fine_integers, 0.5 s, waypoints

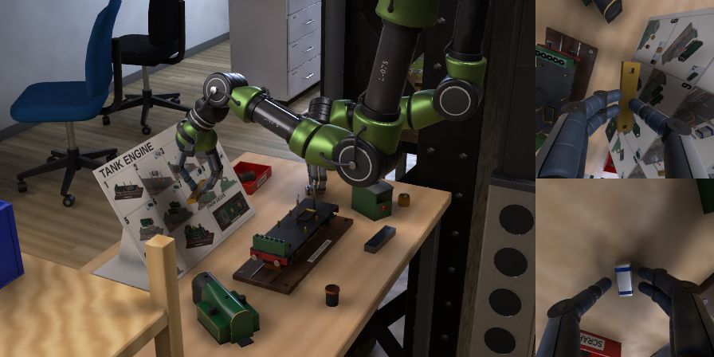R 471 -240 878, 0 0 -100, -62 78 0, 36, tips 0 -27 145, 12 26 147, -12 26 147. L 550 190 1043, 0 0 -100, 95 30 0, 9, tips 0 14 144, 12 -12 146, -12 -12 145. Base. Camera -315 1427 1756, 44 -79 -42, -88 -48 -2
47102,-24047,87751,-10322,29671,-48,3561,0,-2693,14536,1152,2589,14688,-1151,2566,14651,54964,19003,104299,-18586,-25295,4,889,0,1377,14410,1152,-1226,14567,-1151,-1219,14549,0,0,0

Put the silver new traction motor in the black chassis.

47040,-24032,87658,-10322,29670,-44,1147,0,-1493,14536,1152,1289,14688,-1152,1366,14651,54992,19112,104374,-18580,-25329,-75,0,0,450,14053,1151,-674,14345,-1152,-679,14326,17,2,0
